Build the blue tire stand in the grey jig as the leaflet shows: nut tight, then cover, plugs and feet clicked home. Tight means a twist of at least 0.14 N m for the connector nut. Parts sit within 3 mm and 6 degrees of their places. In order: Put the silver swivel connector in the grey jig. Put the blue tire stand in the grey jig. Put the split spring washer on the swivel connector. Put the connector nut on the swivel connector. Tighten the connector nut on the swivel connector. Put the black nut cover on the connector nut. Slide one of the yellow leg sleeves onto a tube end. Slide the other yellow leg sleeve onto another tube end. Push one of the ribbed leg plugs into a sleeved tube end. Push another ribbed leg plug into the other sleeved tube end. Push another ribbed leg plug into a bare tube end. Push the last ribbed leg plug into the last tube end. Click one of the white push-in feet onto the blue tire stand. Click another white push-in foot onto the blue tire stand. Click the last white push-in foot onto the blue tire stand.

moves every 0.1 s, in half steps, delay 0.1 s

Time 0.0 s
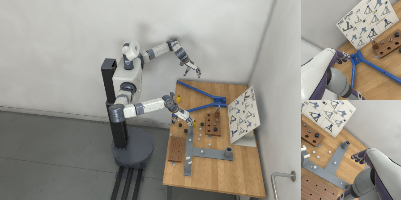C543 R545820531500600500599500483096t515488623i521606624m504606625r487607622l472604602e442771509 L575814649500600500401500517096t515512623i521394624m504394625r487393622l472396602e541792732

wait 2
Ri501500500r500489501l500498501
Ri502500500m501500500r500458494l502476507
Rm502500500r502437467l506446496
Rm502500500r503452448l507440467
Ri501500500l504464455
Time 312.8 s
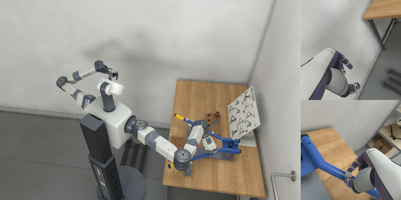C543 R597860500524597509535500406005t515532624i516560625m506545562r490542556l478542551e535805448 L414830660500600500432500427024t515481624i515426625m506457574r490460566l479461560e321812631

hold
hold
R500510500t504520493i503480492m500500502r500500501l501500501
R500518500t505533484i506468483
R500522500t506539479i508463478m500500501
R502524499i508462477r500501499
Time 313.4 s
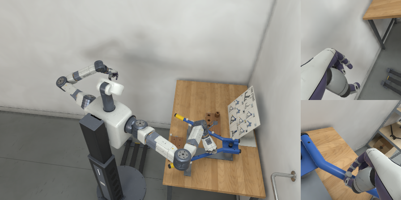C543 R597861500525596509535500406003t516534623i516560625m506545564r490542557l479542552e535805448 L414830661500600500432500427024t515481624i515426625m506457574r490460566l479461560e321812631

Rm500500499l500500499
R502520499t504538480
R502512499499500502500
R502502499
R502496499
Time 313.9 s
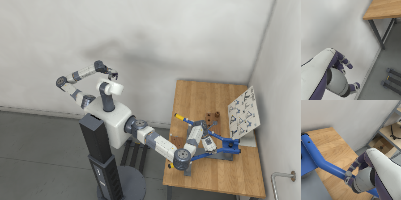C543 R597861500525597509535499406003t516535623i516560625m506545563r490543556l478542551e536805448 L414830660500600500432500427024t515481624i515426625m506457574r490460566l479461560e321812631

R502490499
R500490500
hold
hold
hold
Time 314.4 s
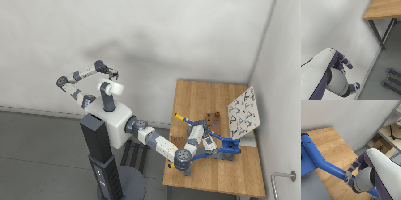C543 R597860500524597509535500406003t515534623i516560625m506545563r490543556l478542551e536805448 L414830660500600500432500427024t515481624i515426625m506457574r490460566l479461560e321812631

hold
hold
hold
R499498498t504530487i506470485
R499500498t501511497i502489497
Rt500499500i500501500
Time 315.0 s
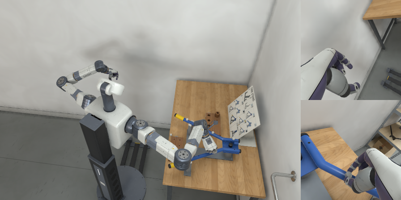C543 R597860500524597509535500406005t515533624i516560625m506545563r490543556l478542551e536805448 L414830660500600500432500427024t515481624i515426625m506457574r490460566l479461560e321812631

Rt500498500i499503500
Rt500496499i499505499
Rt501492500i500509500m500498503r500498503l500498504
Rt500493500i500506500m500497505r500497504l500499503
Rt500497500m500499507r500500505l501498506
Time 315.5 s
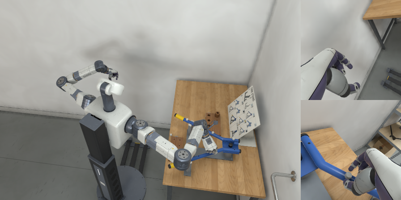C543 R597860500524597509535500406016t515525624i515569625m506543566r490541559l478540554e536805448 L414830660500600500432500427024t515481624i515426625m506457574r490460566l479461560e321812631

Rm500500506r500500503l501499504
R498488501t500499500m500501506l500500503
R496466499r500500502l500500502
R495450504502498499500r500500502
R495448514501494498500r500500502
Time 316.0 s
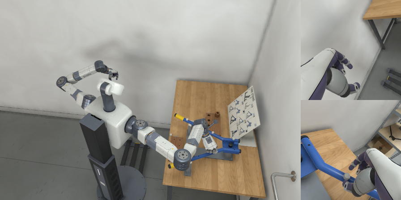C543 R596855500524597509536500407018t515524624i515569625m507543574r490541563l478539559e535805447 L414830660500600500432500427024t515481624i515426625m506457574r490460566l479461560e321812631

R501472535503488495500r500500502l501500501
R508508560504482493500
R511546578508476490500r500499501
R511572584509468487500r500499501
R510584582512464484500
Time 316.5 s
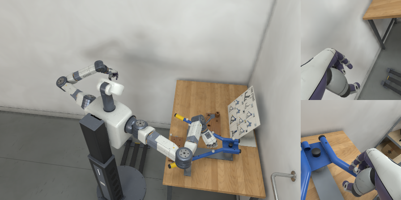C543 R598858514529594518551501414018t515524624i515569625m507543574r490540566l479539560e539805452 L414830661500600500432500427024t515481624i515426625m506457574r490460566l479461560e321812631

R507590579512464484500
R506594575512464484500
R506596575510466485500
R507590564509470487500
R507578546508478492500
